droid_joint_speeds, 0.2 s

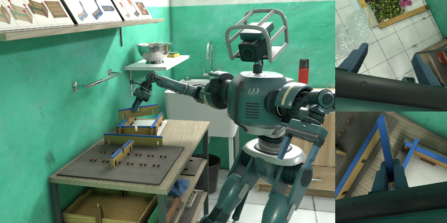R joints 122 126 -95 100 -95 80 -19, 262 -662 164, 56 -10 -82, -15 -99 2, 11. L joints 66 117 -52 135 -83 63 24, 339 415 228, 55 -1 -83, -2 -100 1, 84. Torso joints 316. Base. Camera 1273 1058 681, -57 -78 -26, -80 59 -3

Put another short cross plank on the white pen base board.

[-0.11, 0.24, 0.33, -0.24, -0.13, 0.09, 0.00, 1.00, 0.00, 0.00, 0.01, -0.01, 0.01, 0.01, 0.00, 0.23, -0.004, 0.000, 0.000, 0.00]
